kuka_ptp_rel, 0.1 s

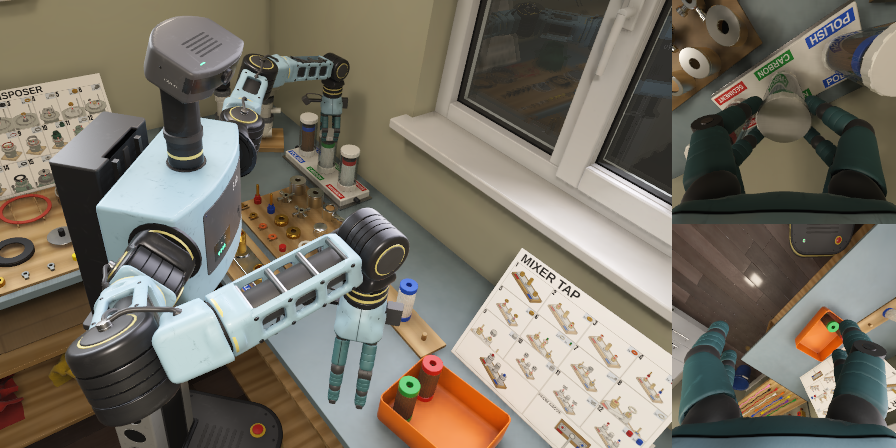R joints 147 59 -123 110 -59 99 135, 401 -266 402, 0 0 -100, 0 100 0, 112, tips 19 -66 131, 19 66 131, -19 66 131, -19 -66 131. L joints 78 105 -95 53 103 -79 -129, 191 763 169, 0 0 -100, -24 97 0, 42, tips 20 28 130, 19 -30 131, -19 -28 131, -19 29 130. Torso joints 718. Base. Camera 412 -782 1061, -9 77 -63, 98 17 8

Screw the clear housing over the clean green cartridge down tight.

L: PTP_REL {A1 -0.01, A2 0.04, A3 0.13, A4 0.07, A5 -0.08, A6 -0.08, A7 0.05}
L: GRIP(27.0)
L: SET_thumb({thumb_x 1.0, thumb_y 10.4, thumb_z 3.0})
L: SET_index({index_x -1.0, index_y -17.0, index_z 6.5})
L: SET_middle({middle_x -1.0, middle_y -16.0, middle_z 6.0})
L: SET_ring({ring_x -1.0, ring_y 16.0, ring_z 6.0})
